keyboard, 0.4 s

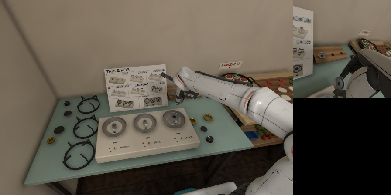R 207 591 637, -9 99 10, 65 -1 76, 20, tips 22 37 176, 21 94 178, 9 64 89, -14 61 79, -31 59 72. Base. Camera 762, 0 67 74, 100 0 0

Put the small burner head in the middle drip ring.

> a83 r1 s46 k7 e10 l7 x15
